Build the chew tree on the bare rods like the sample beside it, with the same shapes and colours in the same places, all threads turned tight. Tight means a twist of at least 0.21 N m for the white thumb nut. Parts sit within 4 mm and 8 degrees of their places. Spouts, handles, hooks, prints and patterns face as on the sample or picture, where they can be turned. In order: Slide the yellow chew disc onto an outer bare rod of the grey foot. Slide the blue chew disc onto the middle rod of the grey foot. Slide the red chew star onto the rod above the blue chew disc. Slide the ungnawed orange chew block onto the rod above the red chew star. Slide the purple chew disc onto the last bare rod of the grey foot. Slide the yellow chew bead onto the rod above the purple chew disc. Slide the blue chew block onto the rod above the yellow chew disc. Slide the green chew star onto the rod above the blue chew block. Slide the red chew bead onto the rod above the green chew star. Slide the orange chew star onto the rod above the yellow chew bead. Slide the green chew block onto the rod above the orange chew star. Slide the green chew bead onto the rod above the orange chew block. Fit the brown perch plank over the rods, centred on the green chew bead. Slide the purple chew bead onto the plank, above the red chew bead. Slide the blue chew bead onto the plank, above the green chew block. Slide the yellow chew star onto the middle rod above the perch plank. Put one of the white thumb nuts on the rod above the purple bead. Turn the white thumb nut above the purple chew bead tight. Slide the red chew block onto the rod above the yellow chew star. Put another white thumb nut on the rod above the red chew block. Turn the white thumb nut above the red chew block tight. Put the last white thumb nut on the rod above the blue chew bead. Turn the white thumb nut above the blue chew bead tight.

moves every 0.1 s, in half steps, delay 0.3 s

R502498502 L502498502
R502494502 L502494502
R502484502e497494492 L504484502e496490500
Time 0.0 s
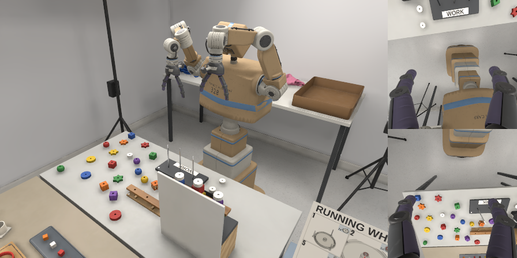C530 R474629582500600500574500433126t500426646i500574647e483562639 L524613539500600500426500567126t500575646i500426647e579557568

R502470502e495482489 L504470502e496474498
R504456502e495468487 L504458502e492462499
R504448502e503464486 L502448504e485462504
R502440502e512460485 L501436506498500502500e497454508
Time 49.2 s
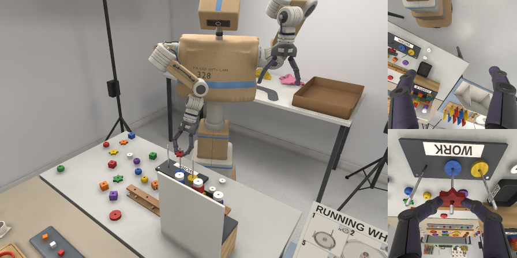C530 R487674504474590465580500440029t500476645i500522646e468574533 L584585502500600497599500489126t500575646i500426647e612520555

R498538504e491548505
R498516504
hold
hold
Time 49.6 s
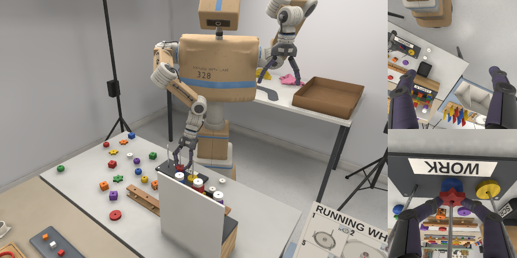C530 R487693504474590465580500440029t500476645i500522646e469592533 L584585502499600497599500489126t500575646i500426647e612520555

hold
Rt500510497i500485495
R500496504t500503499i500495499
R500494504t500499500i500501500
Rt500497500i500503500
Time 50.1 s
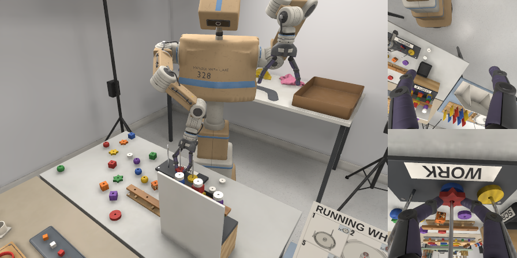C530 R487695504474590465580500440029t500476645i500522646e468595533 L584585502500600497599500489126t500575646i500426647e612520555

R498492502t500495500i500505500
R498488502t500491500i500509500
R500480502t500494500
R500470502
R498450502
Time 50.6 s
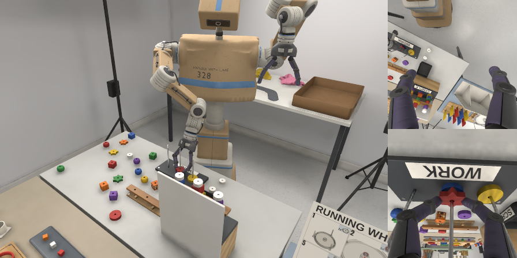C530 R487695504474590465580500440038t500471646i500526646e467594533 L584585502500600497599500489126t500575646i500426647e612520555

R496428502
R494404499500502500500e494422497
R488390497500504500500e502392504
R475384491500506502500e489382513
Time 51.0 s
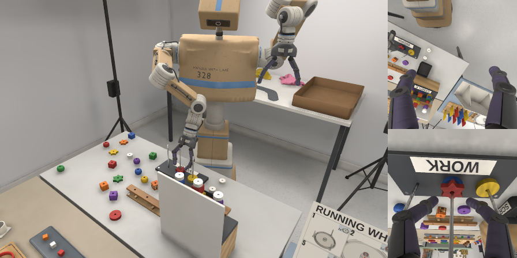C530 R487689504474590465580500440049t500467646i500533646e466590533 L584585502500600497599500489126t500575646i500426647e612520555

R457396485500506502500e468408517
R430432474502508500500e436444515
R405472466502508500500e420478511
R389502462500510500500e419510507
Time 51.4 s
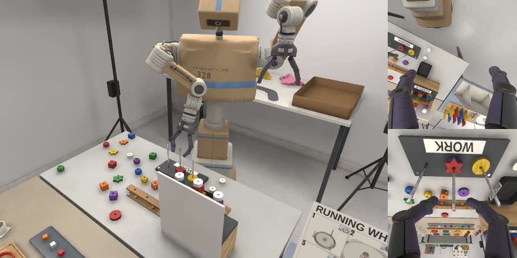C530 R483665502473590465579500438050t500467646i500533646e462566534 L585585502499600497599500489126t500575646i500426647e612520555

R387518466500510500500e417524509
R388528472500512500500e426530510
R390532474498510500500e428540512
R394536476498510500500e430552515
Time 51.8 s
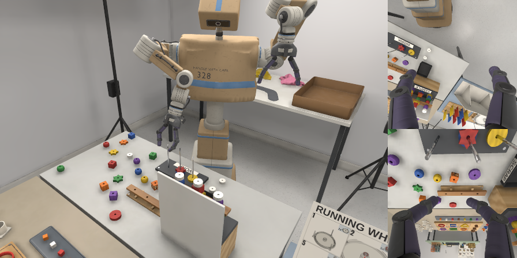C530 R464661495471590467575500434050t500467646i500533646e445565537 L584585502500600497599500489126t500575646i500426647e612520555

R394540476498510500500e432560519
R392542474500510502500e444560520
R392544474500508502500
R396546475498506500500e466554516 Le494502495
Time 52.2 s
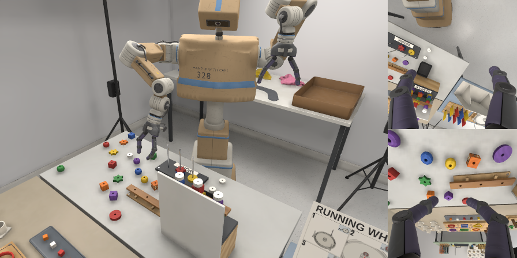C530 R442668490469590470570500428050t500467646i500533646e430574540 L584585502499600497599500489126t500575646i500426647e612520555

R400546475498506500500e476554514
R404552477
R412558476498504502500
R437556483
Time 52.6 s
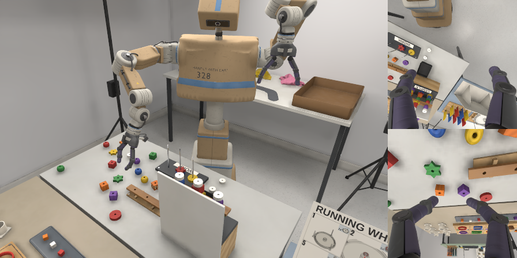C530 R420678484467590472565500424050t500467646i500533646e422585544 L584585502500600497599500489126t500575646i500426647e612520555

R465550490
R488530497
hold
hold
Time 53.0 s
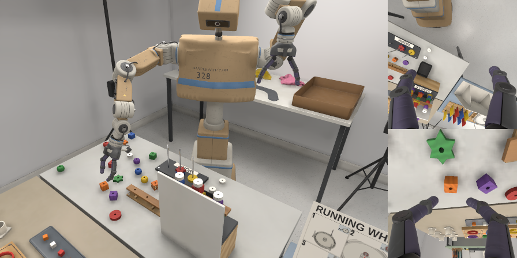C530 R404689481466590473563501422050t500467646i500533646e423593544 L584585502500600497599500489126t500575646i500426647e612520555

R504496502
R502498502t500503500i500497500
R504508502i500495500
R504518502i500497500
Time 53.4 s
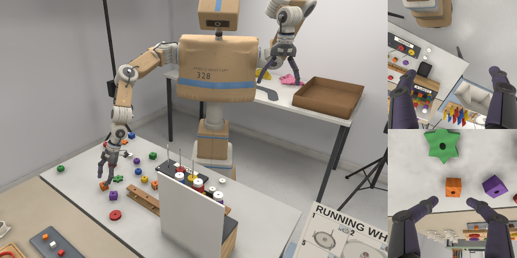C530 R402693480466590472564500423050t500467646i500533646e425597544 L584585502500600497599500489126t500575646i500426647e611520555

R504526502t500505499i500494499
R504526504t500501500i500499500
R504522502i500501501
R502516502t500498501
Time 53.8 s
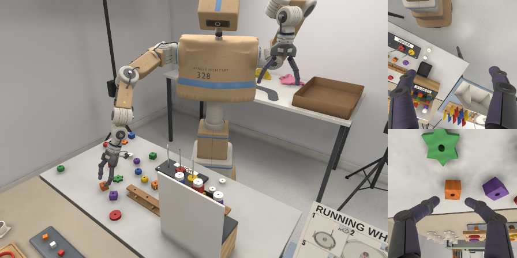C530 R402696480466590472563500423043t500470646i500529646e427600544 L584585502500600497599500489126t500575646i500426647e611520555

R502508504500502500500
R502500504
hold
hold
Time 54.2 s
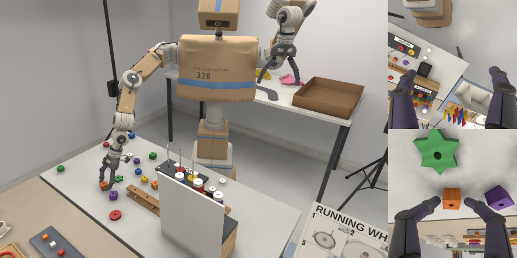C530 R403701479466590472563500423042t500471646i500529647e429604543 L584585502500600497599500489126t500575646i500426647e611520555

hold
hold
R504494504
hold
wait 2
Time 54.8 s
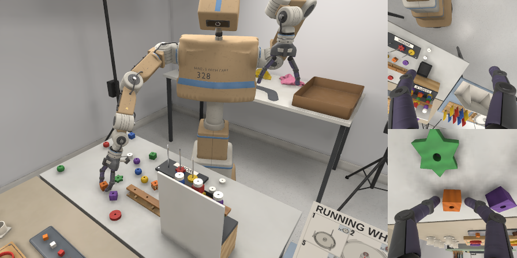C530 R403701480466590473563500422043t500470646i500530647e430605543 L584585502500600497599500489126t500575646i500426647e611520555

Rt500511500i500489500
Rt500504499i500494499
Rt500504500i500496500
Rt500503500i500497500
Rt500507499i500491498
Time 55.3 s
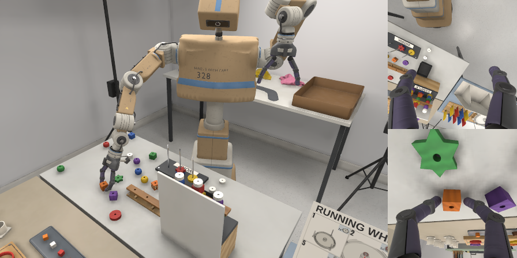C530 R403701480466590473563500422031t500476646i500523647e430604543 L584585502500600497599500489126t500575646i500426647e611520555

Rt500504500i500495500
Rt500504499i500494498
Rt500509497i500487495
Rt500514494i500479491
Ri500480492
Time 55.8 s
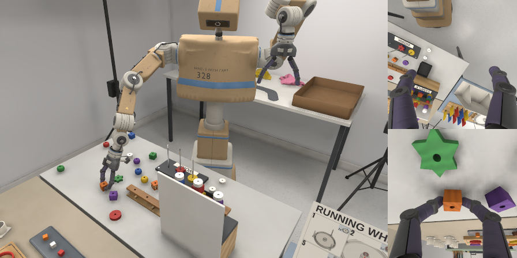C530 R403701480466590473563500422027t500478646i500521647e430604543 L584585502500600497599500489126t500575646i500426647e611520555

R504480504t500514495i500480493
R505454507
R511424507
R521406510500498500500
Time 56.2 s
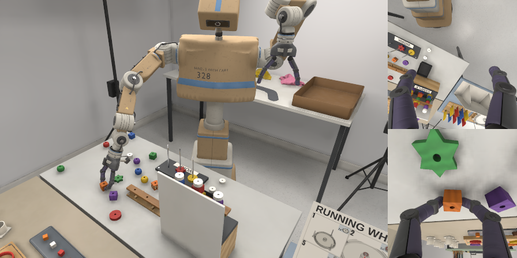C530 R403701480466590473563500422024t500479645i500520646e430604543 L584585502500600497599500489126t500575646i500426647e611520555

R537400514500496500500
R552406520500494500500
R572418524500494500500
R588436528502494500500
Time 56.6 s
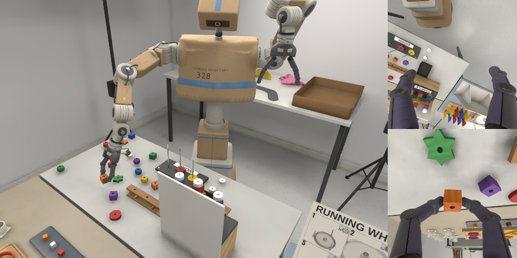C530 R406686481466590472564500423025t500479645i500520646e421590546 L584585502500600497599500489126t500575646i500426647e611520555

R595448530502492500500
R599454533502490500500
R601454533502490498500e535472478
R601454531502490498500e549450475
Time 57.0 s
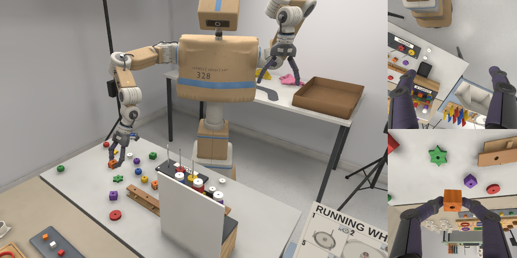C530 R421671485467590470567500426024t500479645i500520646e420581546 L584585502500600497599500489126t500575646i500426647e611520555

R599452531502490500500e563430475
R595450532502490500500e567432479
R597452533502490500500e572434484
R599460533502490500500e576450484
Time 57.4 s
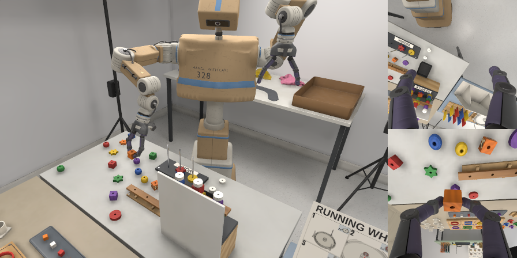C530 R441662491470590467573499431024t500479645i500520646e428571542 L584585502500600497599500489126t500575646i500426647e612520555

R603470533500492500500e588454485
R603480533500494500500e590470488
R605492534502494500500e598478490
R603504533e599490493
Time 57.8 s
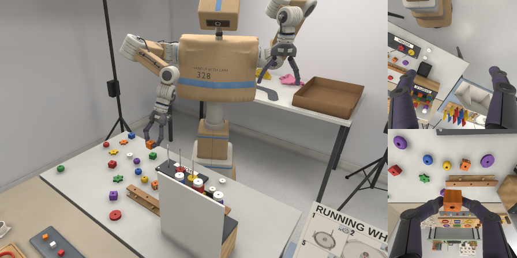C530 R461653497472590466578500437024t500479645i500520646e443560539 L584585502500600497599500489126t500575646i500426647e612520555

R584516527500496498500e581506493
R558532520e557526490
R527530511e529528491
R508516505
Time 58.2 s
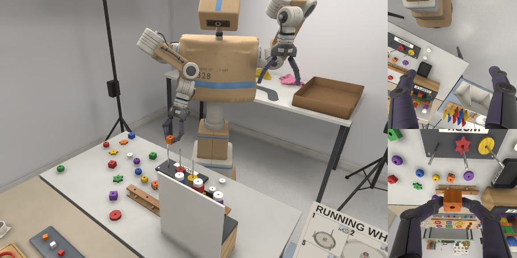C530 R482653503473590465580500440024t500480645i500520646e463557537 L584585502500600497599500489126t500575646i500426647e612520555

hold
hold
hold
hold
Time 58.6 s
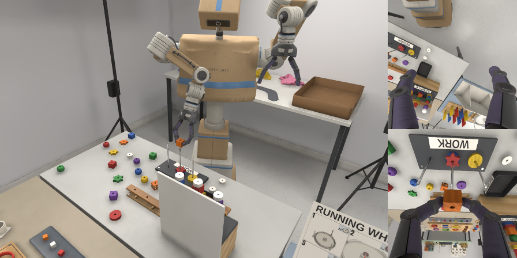C530 R487658504474590465580500440024t500480645i500520646e466560536 L584585502500600497599500489126t500575646i500426647e612520555

hold
R496500502
hold
hold
hold
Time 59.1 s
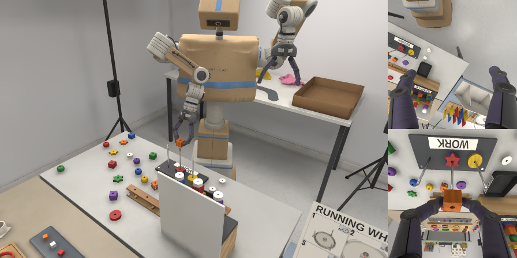C530 R487658504474590465580499440024t500480645i500520646e466560536 L584585502499600497599500489126t500575646i500426647e612520555

R498512502
R498528502500498502500
R498546502
R498560504
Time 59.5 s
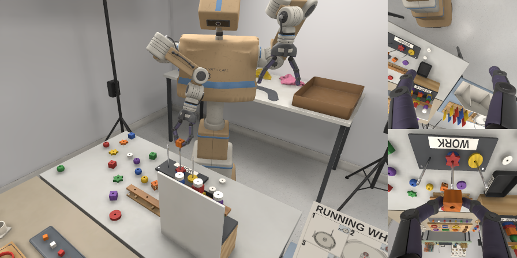C530 R487658504474590465580499440024t500480645i500520646e466561536 L584585502500600497599500489126t500575646i500426647e612520555

R500578504
R500592502
R498596502e503590490
R498586502e494586495
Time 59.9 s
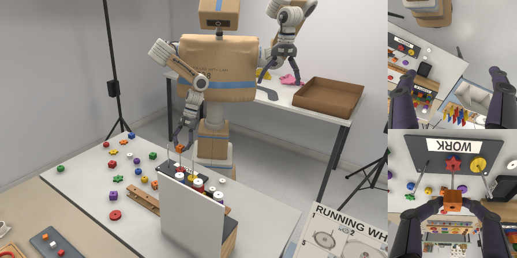C530 R487669504474590465581500441024t500480645i500520646e468571534 L584585502500600497599500489126t500575646i500426647e612520555

R498562504e490568499
R500534504e494542501
R500512504
hold
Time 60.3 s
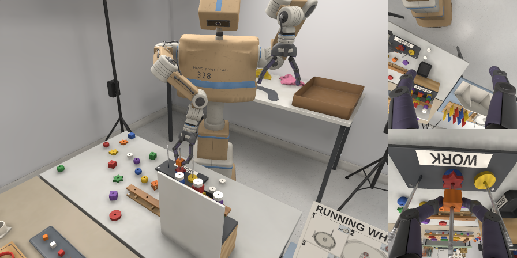C530 R487688504474590465581501441024t500480645i500520646e469588533 L584586502499600497599500489126t500575646i500426647e611521555

hold
hold
Rt500510497i500484495
Rt500503499i500494498
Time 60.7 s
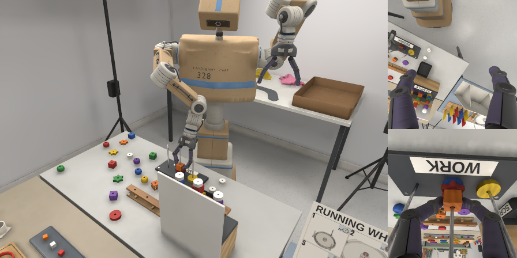C530 R487691504474590465581500441025t500479646i500520646e468590533 L584585502499600497599500489126t500575646i500426647e611520555

R500494502t500499500i500501500
R500492502t500497500i500503500
R498488502t500495500i500505500
R498480502t500483500i500517500
R498470502t500486500i500515500
R500460504i500510500
R498442502500498500500
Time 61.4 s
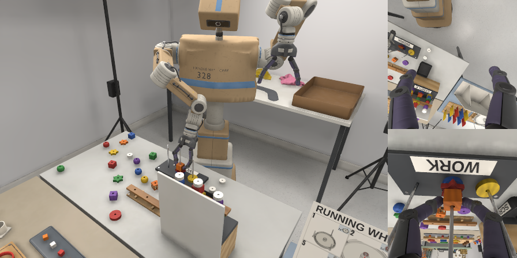C530 R487690504474590464581500441031t500476646i500523646e468589533 L584585502500600497599500489126t500575646i500426647e611521555

R498426500500494500500
R493406487500486500500
R489400475500478500500e455418509
R479430451500468500500
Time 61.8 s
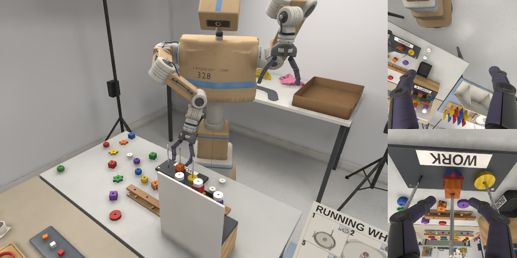C530 R487683504474590464581500442058t500462646i500537647e466584532 L584585502500600497599500489126t500575646i500426647e611521555

R471474434502462500500
R469516430500460500500
R473538435500460500500
R474550439498460500500
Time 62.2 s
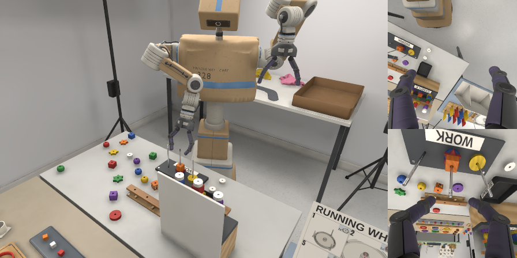C530 R485665498480590461589500454059t500462646i500537647e458570534 L585585502499600497599500489126t500575646i500426647e611520555

R477556437498458500500e458560501
R481572438498462500500e468582503
R486584444498468500500e488592503
R492582465498478500500e502586504
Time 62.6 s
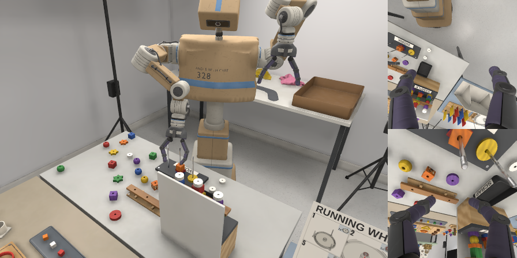C530 R479673482493590457599500484059t500462646i500537647e446578534 L584585502500600497599500489126t500575646i500426647e612520555

R498568486498486500500
R502540498
hold
hold
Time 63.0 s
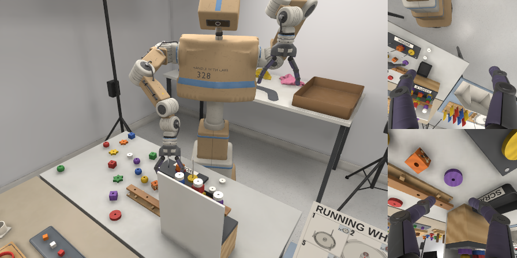C530 R477687472501590457600501503059t500462646i500537647e445591535 L584585502500600497599500489126t500575646i500426647e612520555

hold
R500498504
hold
R500504504
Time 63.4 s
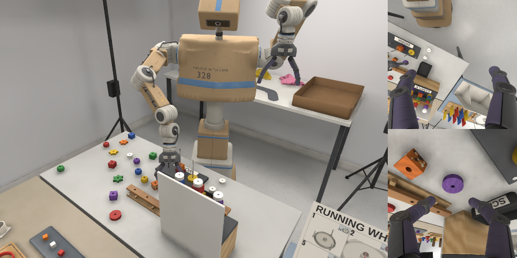C530 R477693472502590456600500506059t500462646i500537647e446595535 L584585502500600497599500489126t500575646i500426647e612520555

R500518504
R500528504
R500530502500500498500
R500528504
R500524504
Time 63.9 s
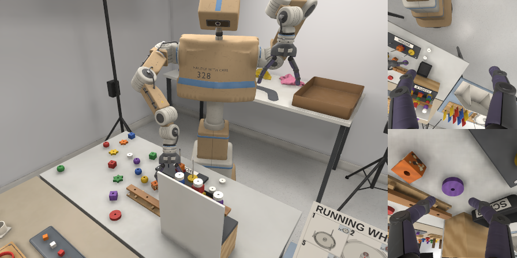C530 R477696472502590456600500506059t500462646i500537647e446598535 L584585502500600497599500489126t500575646i500426647e612520555

R500516504
R500506502
hold
hold
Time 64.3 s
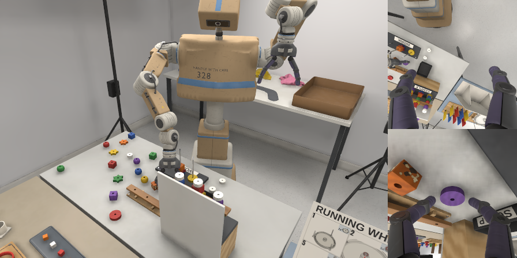C530 R477702472503590456600500506059t500462646i500537647e448602536 L584585502500600497599500489126t500575646i500426647e612520555

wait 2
Rt500506500i500494500
Rt500501500i500498500
Rt500506499i500491498
Rt500505500i500495500
Ri500495500
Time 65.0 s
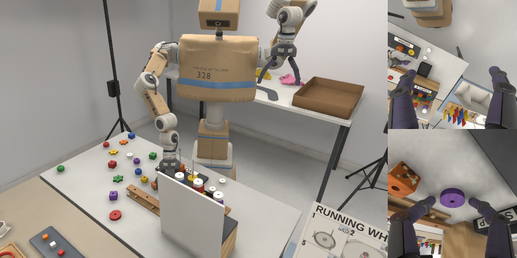C530 R477702472503590456600500506057t500463646i500536647e448603536 L584585502500600497599500489126t500575646i500426647e612520555

Rt500504501i500497501
Rt500501500i500499500
Rt500505499i500491498
Rt500511497i500483495
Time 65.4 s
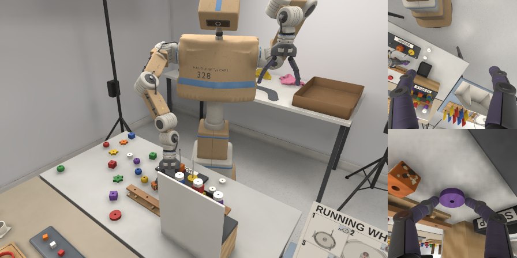C530 R477702472503590456600500506043t500470646i500529647e448602536 L584585502500600497599500489126t500575646i500426647e612520555

Rt500514496i500479494
R500492504i500481494
R499468506t500515496i500480494
R499436508
R496408516500506500500
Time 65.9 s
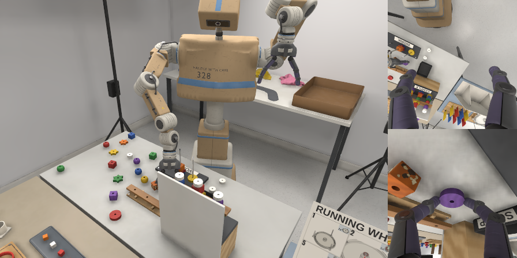C530 R477702472503590456600500506040t500471646i500527646e448603536 L584585502500600497599500489126t500575646i500426647e612520555

R497394526500512500500
R495392542502518500500
R496398558502522500500
R494410574502528500500e486440502
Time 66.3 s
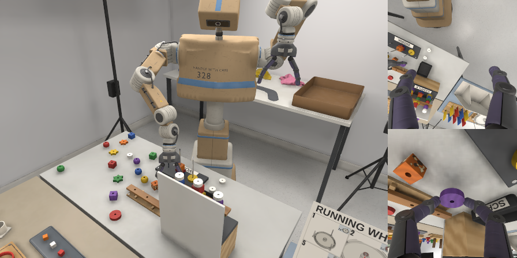C530 R477689474502590456600499503039t500471646i500527646e441591536 L584585502500600497599500489126t500575646i500426647e612520555

R493422584502534500500e500444502
R492428592502534502500e508440503
R491436600502530502500e522424504
R490452608500526502500e534414506
